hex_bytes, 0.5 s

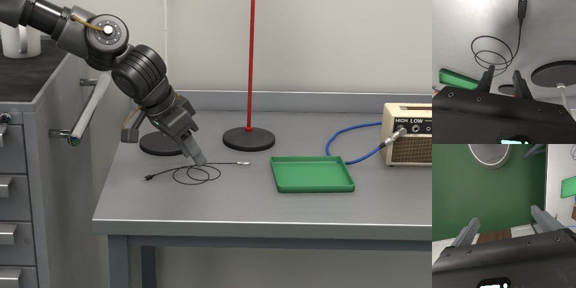R 59 110 730, 0 100 0, 1 0 100, 110. L -36 550 1251, 44 86 26, -50 0 86, 40. Camera 579, 1 39 92, 100 -1 0

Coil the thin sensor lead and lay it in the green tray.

8008008008008008000008527ED87E800800800A34
